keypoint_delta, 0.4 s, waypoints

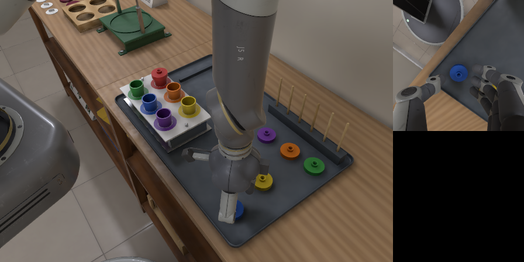R 43 634 385, 0 100 0, 27 0 96, 57, tips 0 -41 176, 30 39 178, 0 39 178, -30 39 178. Camera 690, -4 73 68, 100 6 0

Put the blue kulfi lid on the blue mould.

R500530501498499495501499504t500500500i500500500m500500500r500500500
